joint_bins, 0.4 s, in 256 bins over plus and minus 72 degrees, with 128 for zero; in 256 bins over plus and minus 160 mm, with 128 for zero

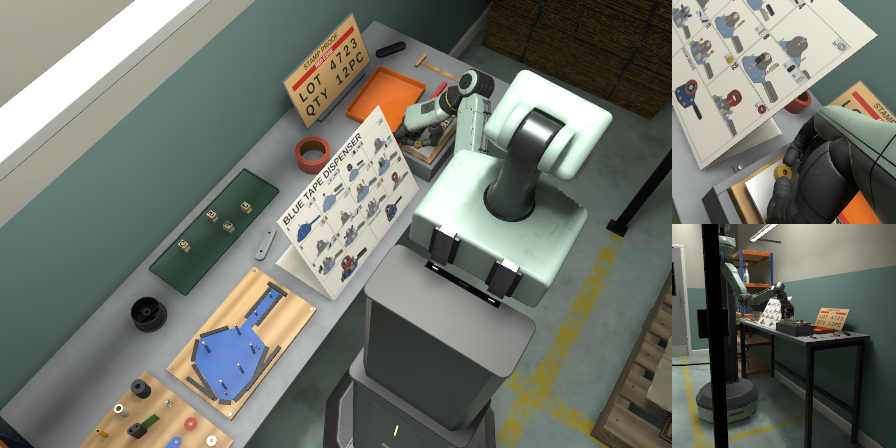R joints -27 30 80 39 -106 -79, 516 356 939, 1 0 -100, -46 89 0, 6, tips 22 38 128, 24 74 129, 8 52 88, -13 49 78. Torso joints 707. Base. Camera -448 -61 2296, 40 30 -87, 56 -83 -2

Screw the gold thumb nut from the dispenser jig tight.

127 111 155 113 151 180 0 128 130 127 129 126 128 128 128 125 128 127 125 128 128 128 128
